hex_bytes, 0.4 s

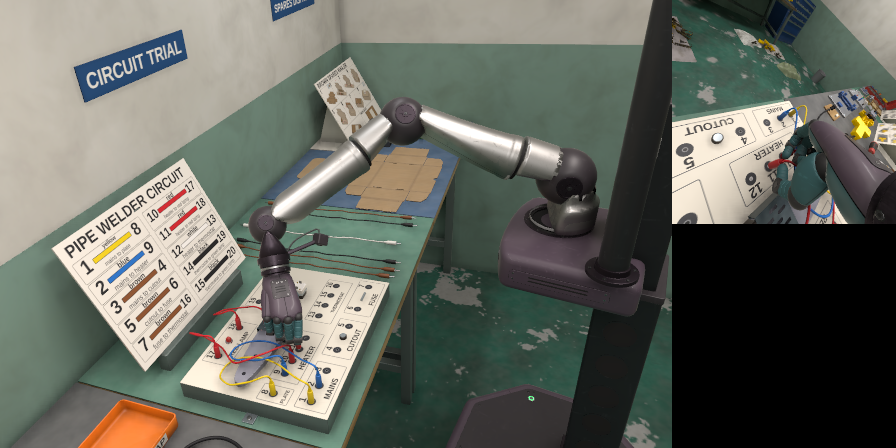R -133 739 827, 0 100 0, 22 0 -97, 2, tips 18 34 107, 19 58 108, 6 44 74, -10 40 66, -21 39 59. Base. Camera 1591, -3 50 87, 100 7 0

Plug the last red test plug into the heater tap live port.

8227FE80B800800800FFF80083E8028087B6804800800800800800800800800800800800800
